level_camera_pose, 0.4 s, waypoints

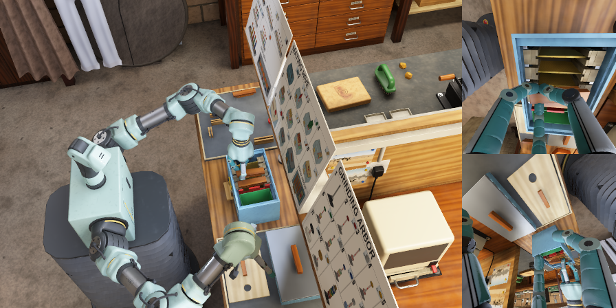R -31 1298 618, 8 93 36, -63 -23 74, 101, tips 0 -109 130, 29 16 146, -29 17 147. L -57 1381 963, -8 99 -7, 75 11 65, 16, tips 0 8 146, 7 -4 147, -28 -16 148. Base. Camera 1527, -5 80 60, 100 7 0
R492824404508593536437477574101t500500500i500500500m500500500 L486845491492599493575511565016t500500500i500500500m500500500 B500500500

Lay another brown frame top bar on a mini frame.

R492824405508593536437477574102 L486847491492599492575511565001t500494497i494500497m514509495
